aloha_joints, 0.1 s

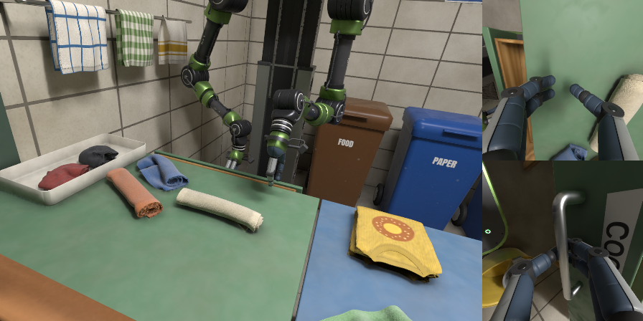R joints -71 -35 101 -4 -65 73, 223 -113 686, 70 0 -72, 72 0 70, 0, tips 0 -4 142, 12 1 145, -12 1 144. L joints -18 -9 118 -12 -71 -162, 449 123 875, -1 0 -100, 100 0 -1, 22, tips 0 20 146, 12 -19 147, -12 -19 146. Torso joints 656. Base. Camera 1179 264 1273, -86 -29 -43, -36 93 8
[-0.318, -0.159, 2.067, -0.212, -1.247, -2.831, 0.17, 0.000, 0.020, 0.146, 0.012, -0.019, 0.147, -0.012, -0.019, 0.146, -1.242, -0.608, 1.761, -0.078, -1.129, 1.276, 0.00, 0.000, -0.004, 0.142, 0.012, 0.001, 0.145, -0.012, 0.001, 0.144, 0.656, 0.000, 0.000, 0.000]

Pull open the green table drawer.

[-0.319, -0.160, 2.068, -0.213, -1.246, -2.830, 0.17, 0.000, 0.019, 0.145, 0.012, -0.020, 0.147, -0.012, -0.019, 0.146, -1.318, -0.623, 1.782, -0.051, -1.145, 1.341, 0.00, 0.000, 0.019, 0.128, 0.012, -0.018, 0.134, -0.012, -0.015, 0.134, 0.657, 0.000, 0.000, 0.000]
